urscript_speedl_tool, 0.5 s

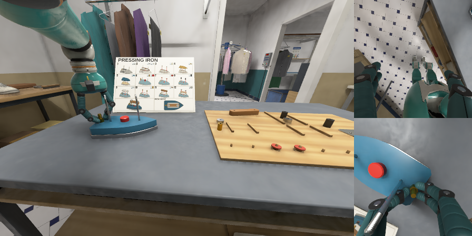R -267 158 381, 2 100 3, -78 4 -62, 9, tips 0 -14 145, 12 12 146, -12 12 146. L -277 -95 -71, 0 100 0, 62 0 78, 126, tips 0 75 145, 12 -74 147, -12 -74 147. Base. Head -52 23. Camera 212, 0 39 92, 100 0 0

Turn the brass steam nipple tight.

speedl(in_tool([-0.003, 0.001, -0.003, 0.00, -0.02, -1.11]), a=5) # right
rq_move(219) # right
set_thumb([0.000, -0.020, 0.006]) # right
set_index([0.000, 0.015, 0.003]) # right
set_middle([0.000, 0.015, 0.004]) # right
speedl(in_tool([0.000, 0.000, 0.000, 0.00, 0.00, 0.00]), a=5) # left
rq_move(0) # left
set_thumb([0.000, 0.000, 0.000]) # left
set_index([0.000, 0.000, 0.000]) # left
set_middle([0.000, 0.000, 0.000]) # left
set_base([0.000, 0.000, 0.000])
set_head([0.00, 0.00])
